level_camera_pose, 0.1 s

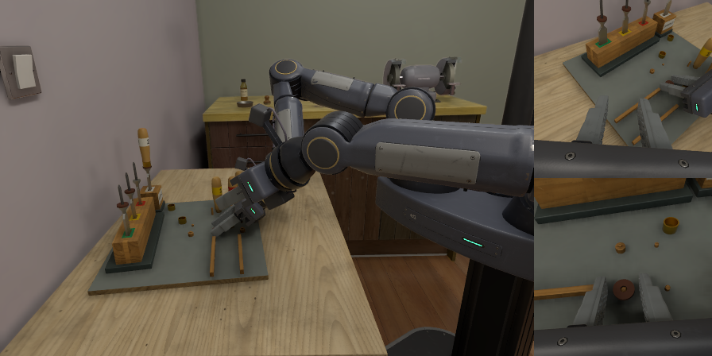R -131 407 767, -81 59 -7, -8 0 100, 34. L -68 244 565, -68 55 49, 59 0 81, 31. Base. Camera 436, -1 35 94, 100 3 0
R467602442419559493492500600034 L483561391432555549559500581031 B500500500

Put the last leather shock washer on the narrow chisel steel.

R467602442419559493492500600019
